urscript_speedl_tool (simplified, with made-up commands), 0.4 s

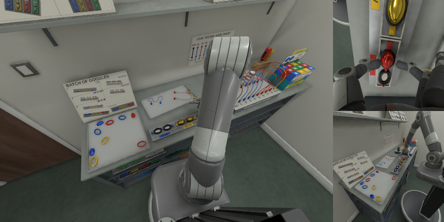R 282 725 559, -3 100 6, -48 -7 87, 37, tips 0 -31 158, 30 122 159, 0 29 160, -30 122 159. Base. Camera 1593, 0 78 62, 100 0 0

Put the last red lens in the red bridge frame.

speedl(in_tool([0.019, 0.014, -0.036, 0.00, 0.00, 0.02]), a=5)
rq_move(193)
set_thumb([0.000, 0.000, 0.000])
set_index([0.000, 0.004, -0.001])
set_middle([0.000, 0.000, 0.000])
set_ring([0.000, 0.004, -0.004])
set_base([0.000, 0.000, 0.000])
